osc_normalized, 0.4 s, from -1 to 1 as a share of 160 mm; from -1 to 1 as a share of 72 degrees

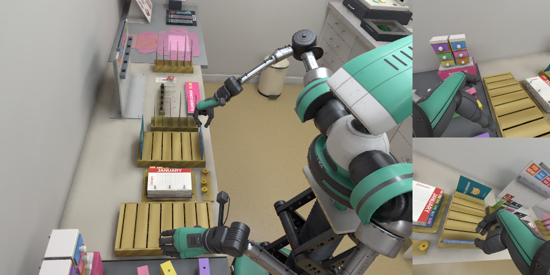R 400 -433 130, 2 11 -99, 89 -45 -3, 13, tips 15 33 124, 24 61 126, 6 60 125, -10 41 66, -21 39 60. L 547 114 171, 0 -56 -83, -100 0 -1, 96, tips 15 12 123, 21 -106 124, 4 -106 125, -13 -107 122, -28 -104 102. Base. Camera 640 631 1001, -18 -73 -65, -98 16 9

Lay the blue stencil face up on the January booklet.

[-0.013, -0.020, -0.070, -0.090, -0.073, 0.203, 0.73, 0.000, 0.000, 0.000, 0.000, 0.000, 0.000, 0.000, 0.000, 0.000, 0.000, 0.000, 0.000, 0.000, 0.000, 0.000, 0.000, 0.000, 0.000, 0.000, 0.000, 0.000, -1.00, 0.000, 0.000, 0.000, 0.000, 0.000, 0.000, 0.000, 0.000, 0.000, 0.000, 0.000, 0.000, 0.000, 0.000, 0.000, 0.000, 0.000, 0.000]
